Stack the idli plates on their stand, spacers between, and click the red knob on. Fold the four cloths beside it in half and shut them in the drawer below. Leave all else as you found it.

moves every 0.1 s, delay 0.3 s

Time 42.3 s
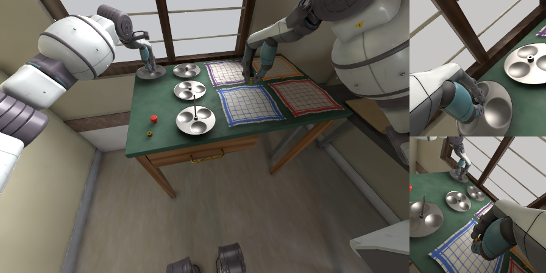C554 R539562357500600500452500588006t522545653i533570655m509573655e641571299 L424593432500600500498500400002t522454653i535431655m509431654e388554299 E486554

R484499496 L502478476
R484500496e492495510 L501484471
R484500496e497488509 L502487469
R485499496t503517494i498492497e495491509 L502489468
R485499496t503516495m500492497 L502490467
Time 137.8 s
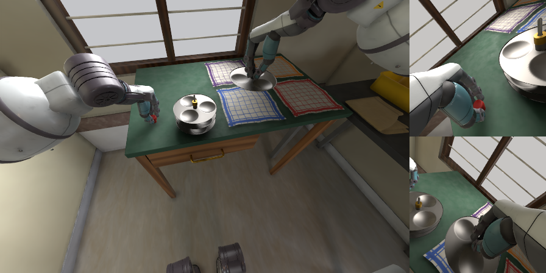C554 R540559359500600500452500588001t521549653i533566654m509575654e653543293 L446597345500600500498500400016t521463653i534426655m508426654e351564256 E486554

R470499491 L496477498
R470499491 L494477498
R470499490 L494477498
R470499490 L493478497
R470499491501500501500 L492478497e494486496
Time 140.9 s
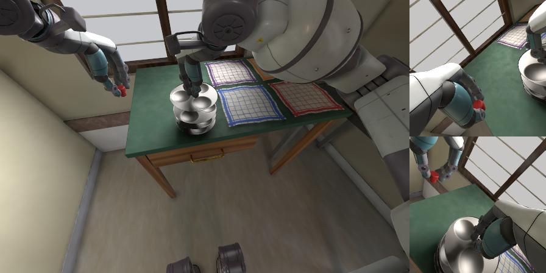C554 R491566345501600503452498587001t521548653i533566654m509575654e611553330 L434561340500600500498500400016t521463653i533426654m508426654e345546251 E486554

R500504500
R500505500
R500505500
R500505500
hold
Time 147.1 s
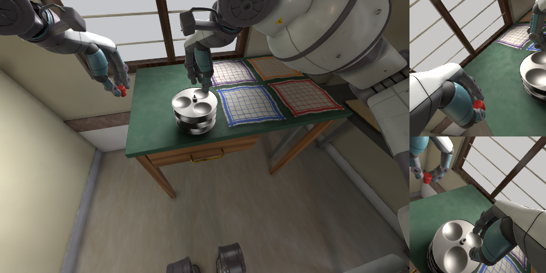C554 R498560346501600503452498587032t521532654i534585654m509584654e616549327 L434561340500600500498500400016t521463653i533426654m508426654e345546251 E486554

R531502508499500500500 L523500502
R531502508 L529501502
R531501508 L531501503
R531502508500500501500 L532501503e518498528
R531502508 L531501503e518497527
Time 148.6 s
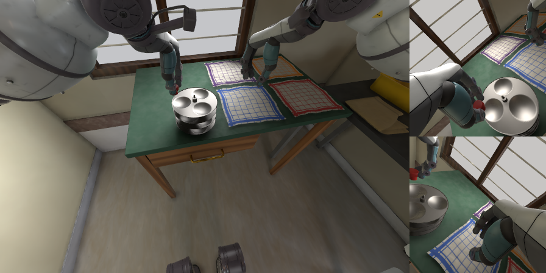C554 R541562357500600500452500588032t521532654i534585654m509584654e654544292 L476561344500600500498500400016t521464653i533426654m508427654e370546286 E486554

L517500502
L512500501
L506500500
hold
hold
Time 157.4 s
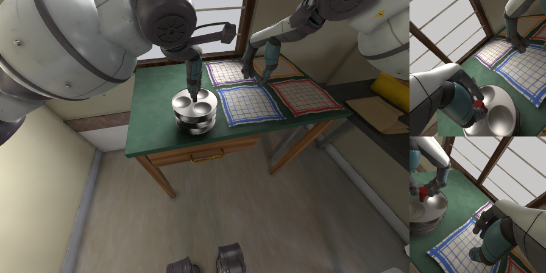C554 R542562357500600500452500588032t521532654i534585654m509584654e655544291 L489566345500600500498500400015t521462653i533426655m507427654e382548296 E486554

hold
Lm500513494
L500499500
hold
Lt503471490i498515495m500514494
L500498500t504467488i497517494m499516493
Lt504463485i497519493m499518491
Lt504462484i497520492
Li497519492
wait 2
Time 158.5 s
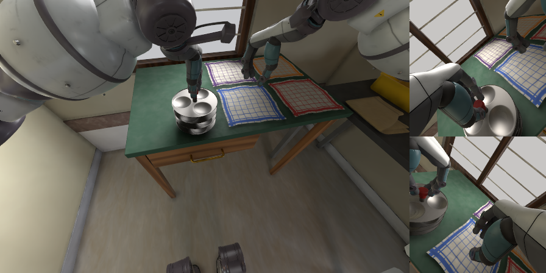C554 R542562357500600500452500588032t521532654i534585654m509584654e655544291 L489566345500600500498500400015t522462653i534426655m509427654e382548296 E486554

hold
L501499500t502480494i498509497m499510496
L501500500t501500500i500501500m500501500
L500501500t500501500i500499500m500499500
hold
Li500499500m500499500
Lt500500499m500499500
Lt500504500i500495500m500495500
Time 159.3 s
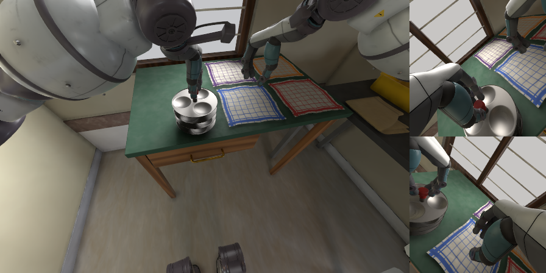C554 R542562357500600500452500588032t521532654i534585654m509584654e655544291 L489566346500600500498500400018t522464653i535425655m509426655e382548296 E486554

L501500500t500507500i500490500m500489500
L501498500t499509500i499487499m500486499
L500494500t499509500i499489500m500488500
L500490500t500507500i499492500m500492500
L500486500t500503500
L500484500e500486502
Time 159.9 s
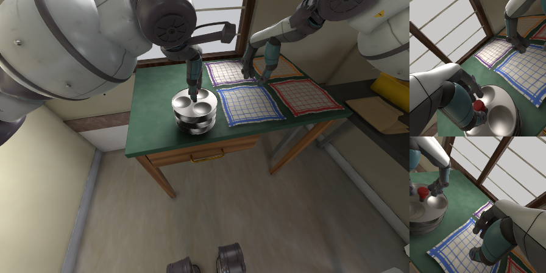C554 R542562357500600500452500588032t521532654i534585654m509584654e655544291 L489566345500600500498500400036t522471653i535415655m509414654e382548296 E486554

L500484500e498477501
L500485500e497475500
L500488500e497479499
L500493500
hold
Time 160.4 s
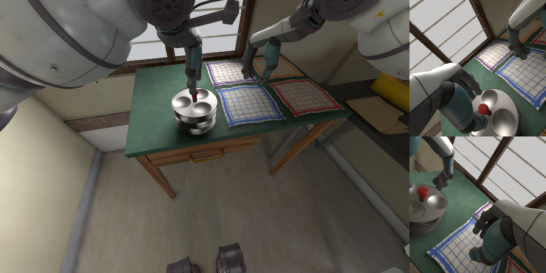C554 R542562357500600500452500588032t521532654i534585654m509584654e655544291 L489559345500600500498500400050t521477653i534407655m509407654e382542297 E486554

hold
hold
E498499
E483489
E455471
E420448
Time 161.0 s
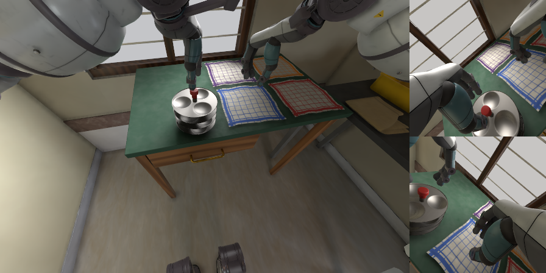C554 R542562357500600500452500588032t521532654i534585654m509584654e655544291 L489556345500600500498500400050t521477653i534407655m509407654e382536296 E486554

E390429
E371416
E367414
E378421
E404438
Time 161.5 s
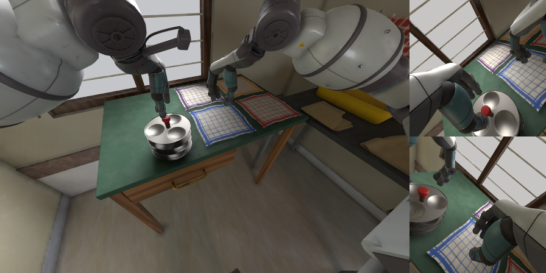C544 R506565362500600500430500571032t521532654i534585654m509584654e633547329 L459559336500600500525500403050t521477653i534407655m509407654e368540260 E471544

E440461
hold
hold
hold
hold
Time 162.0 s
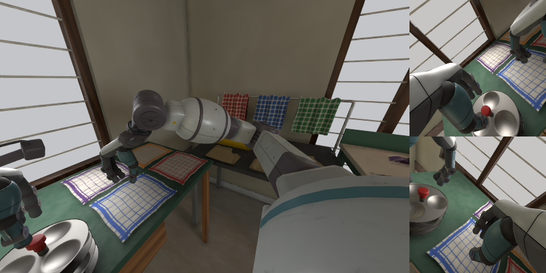C522 R431574340500600501402500520032t521532654i534585654m509584654e554556384 L406568292500600500575500434050t521477653i534407655m509407654e374549179 E436522

hold
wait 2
Le500486496
Le500474492
Le501467490
Le502466490
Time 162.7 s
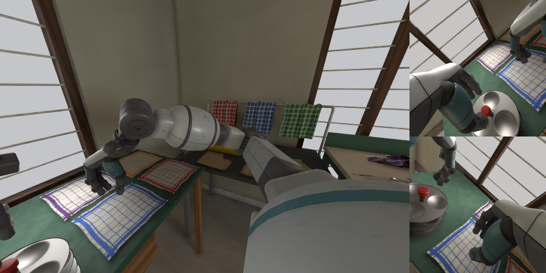C520 R426575337500600501401500516032t521532654i534585654m509584654e548557386 L403569289500600500577500437050t521477653i534407655m509407654e376549174 E434520

Le503466490
Le504467491
Le505466492
Le506467492
Le507466492
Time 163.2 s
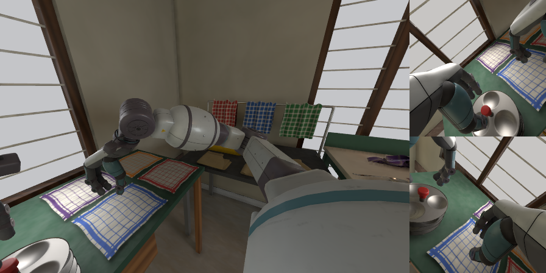C520 R426574337500600501401500516032t521532654i534585654m509584654e548557386 L403568289500600500577500437050t521477653i534407655m509407654e376533169 E434520

Le508468494
L499499500e509468495
Le510468495
Le508476497
hold
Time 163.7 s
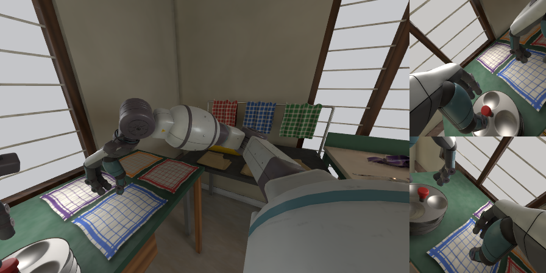C520 R426574337500600501401500516032t521532654i534585654m509584654e548556386 L403568289500600500577500437050t521477653i534407655m509407654e380515165 E434520

hold
hold
Li500499500
Lt500506501i499492502m499496501
Lt500519502i498479502m499485502
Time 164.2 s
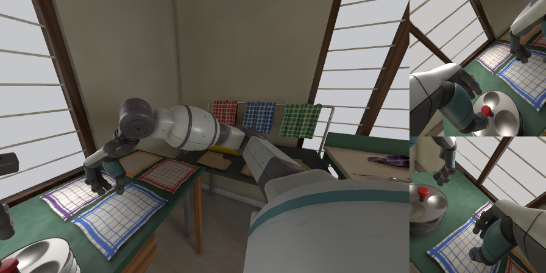C520 R426574337500600501401500516032t521532654i534585654m509584654e548556386 L403568289500600500577500437050t521477653i534407655m509407654e383505164 E434520

Lt500529500i497474500m498473501
Lt500528498i497478498m497471500
Lt500518497i498485497m498479498
Li499492498
hold
hold
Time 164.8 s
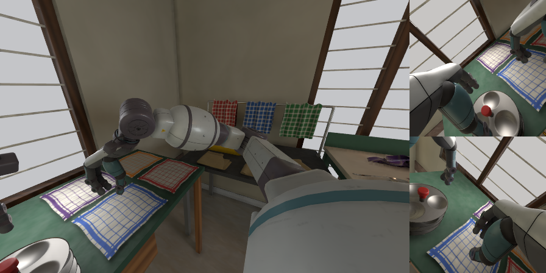C520 R426574337500600501401500516032t521532654i534585654m509584654e548556386 L403568289500600500577500437106t521505654i531378656m507380656e383505164 E434520

Rt500499500i500501501
Rt500492501i500510503m500505501
Rt500477502i499523503m499519503
Rt500464500i497536499m498527503
Rt500465496i496533496m497531500
Rt500477496m498526498
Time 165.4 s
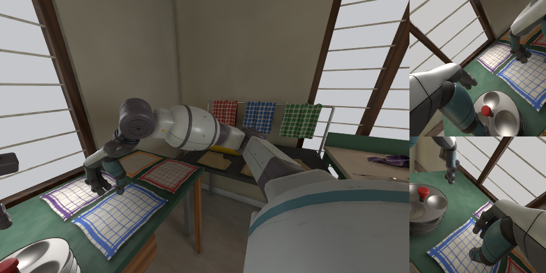C520 R426574337500600501401500516037t521530654i534588656m509585654e548556386 L403568289500600500577500437119t521514652i530370654m506370654e383505164 E434520

Ri499507498m499518497
hold
hold
hold
E509505
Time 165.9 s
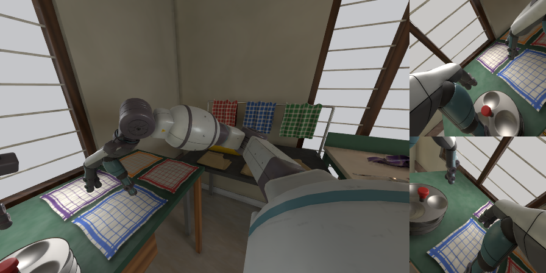C520 R426574337500600501401500516119t521487652i530629654m506627655e548556386 L403568289500600500577500437119t521514652i530370654m506370654e383506164 E434520

E532519
E566538
E600558
E625572
E636579
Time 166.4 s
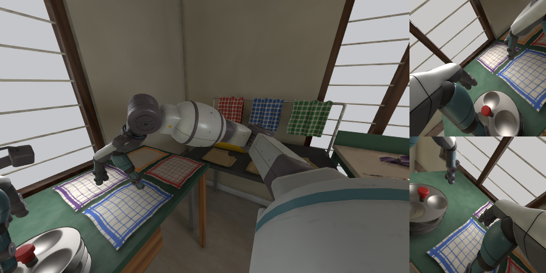C523 R434573342500600501403500523119t521486652i530630653m506630654e559556382 L408567295500600500573500431119t521514652i530370654m506370654e379505172 E438522

E632577
E614566
E583548
hold
hold
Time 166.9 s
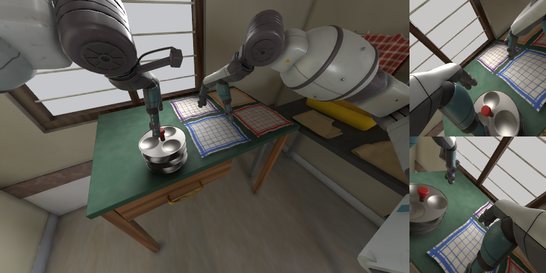C544 R518565361500600500437500577119t521486652i530630653m506630654e641547317 L469559339500600500516500401119t521514652i530370654m506370654e370496260 E476544

hold
hold
hold
hold
hold
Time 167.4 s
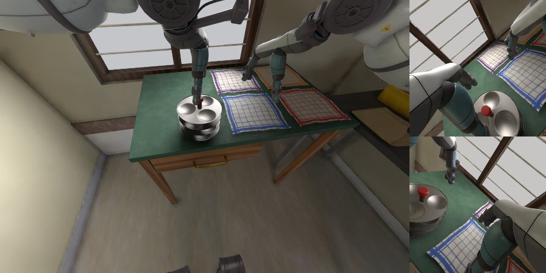C552 R546562355500600500455500590119t521486652i530630653m506630654e657544285 L494556345500600500494500400119t521514652i530370654m506370654e380493289 E488552

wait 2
B500497500
B499494500
B499491500
B498488500
L500500500 B498484500
B498481500
B498479500
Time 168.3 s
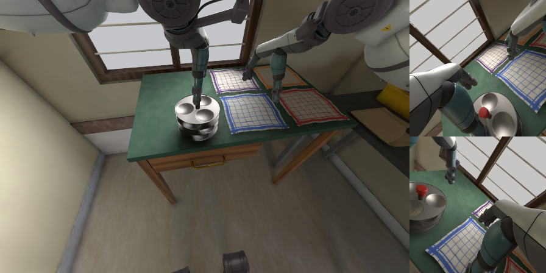C552 R546562355501600500455500590119t521486652i530630653m506630654e656544285 L494556345500600500494500400119t521514652i530370654m506370654e380493289 E488552

B497476500
B497473501
B496471501
B496469500
B496467500
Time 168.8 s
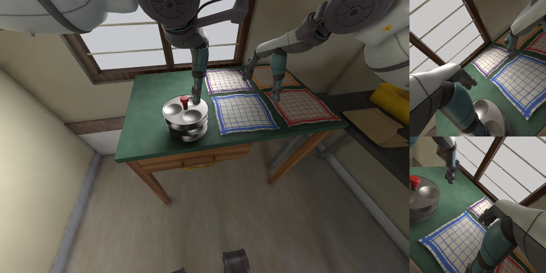C552 R547562355501600500455500590119t521486652i530630653m506630654e656544284 L494556345500600500494500400119t521514652i530370654m506370654e379493289 E488552

B496465500
B496464500
B496463500
B495462500
B495461501
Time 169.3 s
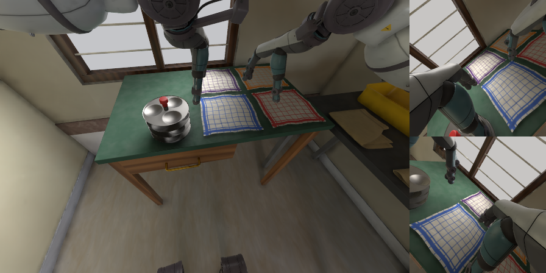C552 R546562355500600500455500590119t521486652i530630653m506630654e655544285 L494556345500600500494500400119t521514652i530370654m506370654e378494289 E488552

B495460501
B495460500
B495460500
B496461500
B496462500
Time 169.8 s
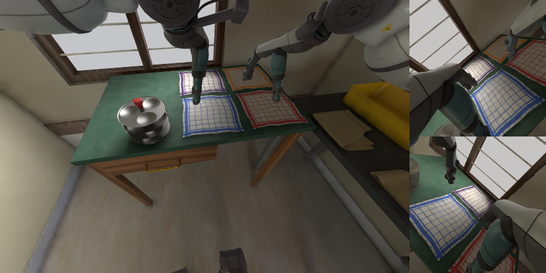C552 R546562355500600500455500590119t521486652i530630653m506630654e655544285 L494556345500600500494500400119t521514652i530370654m506370654e378494289 E488552

B495462500
B495463501
B496465501
B496467500
B496468500
